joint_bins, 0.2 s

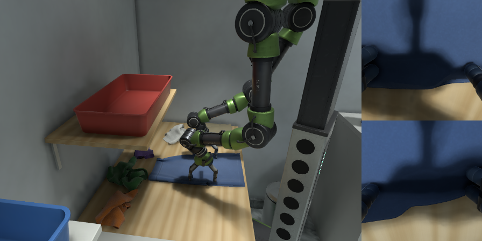R joints -36 17 50 4 -107 6, 385 5 21, 0 -1 -100, 87 49 0, 100, tips 0 -59 145, 12 58 147, -12 58 147. L joints 0 -14 87 19 -108 29, 283 186 22, 0 0 -100, -87 -49 0, 100, tips 0 59 146, 12 -58 147, -12 -58 147. Torso joints 775. Base. Camera -228 1027 806, 55 -71 -43, -79 -61 0

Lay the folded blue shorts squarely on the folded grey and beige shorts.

128 130 124 128 130 128 201 128 128 128 128 128 128 128 128 128 127 129 125 128 130 128 202 128 128 128 128 128 128 128 128 128 128 128 128 128
